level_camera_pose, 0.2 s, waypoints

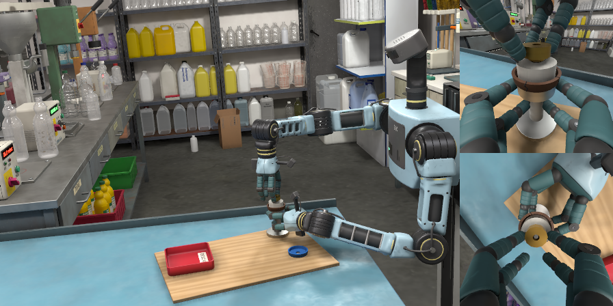R 77 627 1679, 0 100 0, -34 0 -94, 29, tips 18 -22 131, 19 22 131, -19 17 131, -19 -18 131. L 99 697 1667, -52 18 84, 85 1 53, 45, tips 19 31 130, 19 -31 131, -19 -16 130, -19 16 130. Base. Camera 771, -2 27 96, 100 8 0
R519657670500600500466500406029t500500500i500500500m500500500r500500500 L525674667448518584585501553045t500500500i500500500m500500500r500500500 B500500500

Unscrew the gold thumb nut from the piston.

R519657668500600500512500401016t500507498i500490498m500494498r500505498 L525674667448517584585501553031t500471489i501544477m501537476r501465480
